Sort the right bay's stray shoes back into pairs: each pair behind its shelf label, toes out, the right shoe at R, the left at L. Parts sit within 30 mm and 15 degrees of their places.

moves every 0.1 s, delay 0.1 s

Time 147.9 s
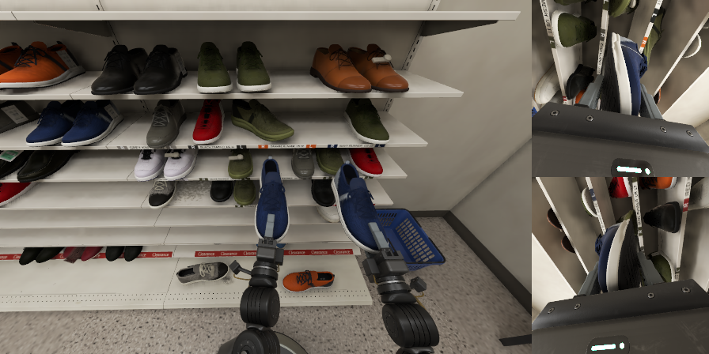C542 R577612323498490600500600510055e633618227 L506614333513490599499401490055e446644238 E500542

L498504546e498494539
L499506550e498493540
L498506554e499491541
L498503556e501489541
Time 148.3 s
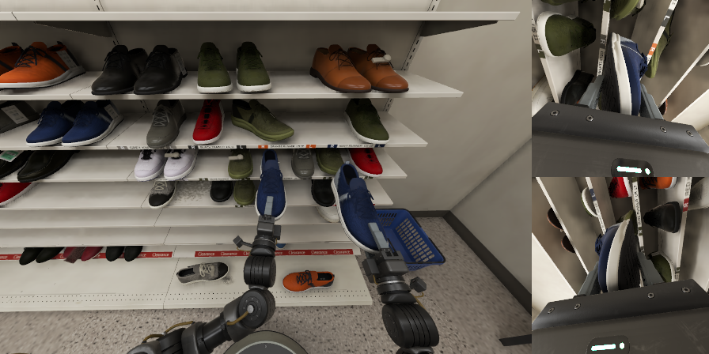C542 R577612323498490600500600510055e633618227 L505616356513489599499401489055e445641258 E500542

L498501558e503486542
L499499558e505484540
L499499553e506483536
L499499545e506484531
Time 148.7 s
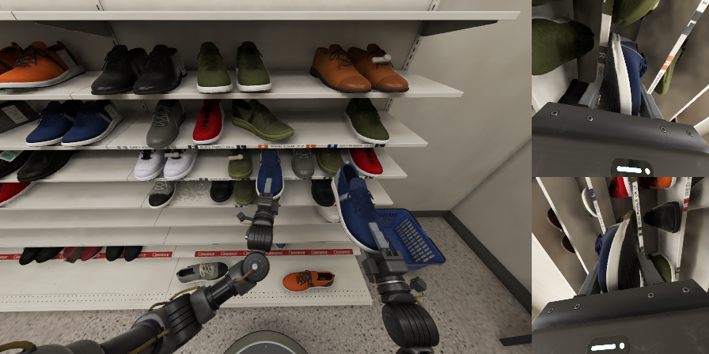C542 R577612323498490600500600510055e633618227 L505617377513489599499401489055e446637271 E500542

L498500534
L498499525500500500540
L499499513500500500540
L500499504500500500540
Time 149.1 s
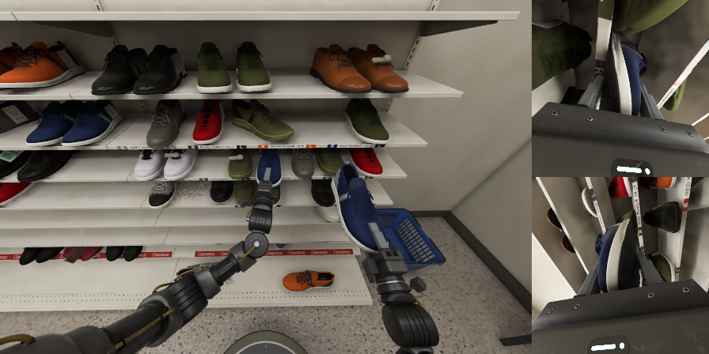C542 R577612323498490600500600510055e633618227 L504617391513490599499401490063e448631281 E500542

L500501500500500500540
hold
hold
L500500501
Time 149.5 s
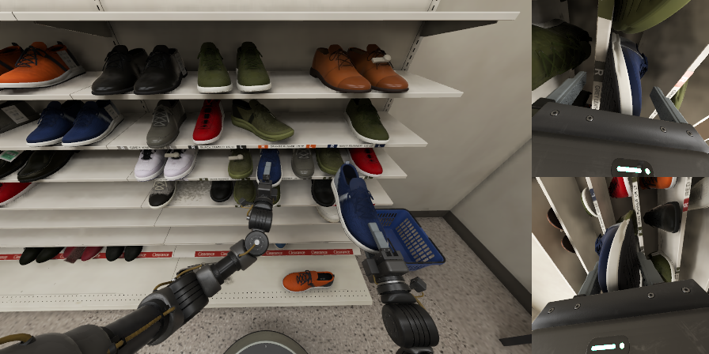C542 R577612323498490600500600510055e633618227 L504617391513490599499401490110e449631282 E500542

L499499510499500500500
L499499521497500500500
L499499530495500500500
L500499533494500501500
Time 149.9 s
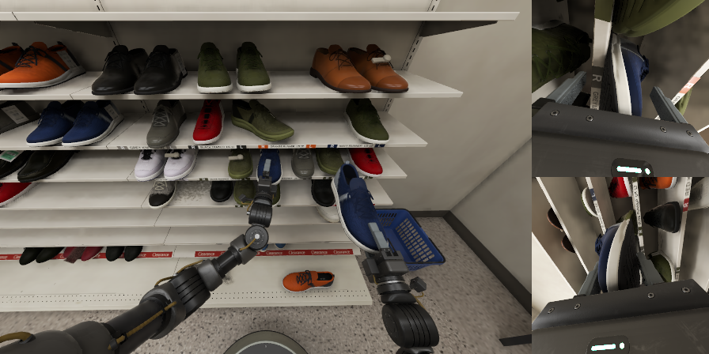C542 R577612323498490600500600510055e633618228 L504617397513492599499400492110e449629285 E500542

L499499530495500501500
L499499522496500500500
R497499500 L497499502497500500500
R494499501502499500500 L496499481
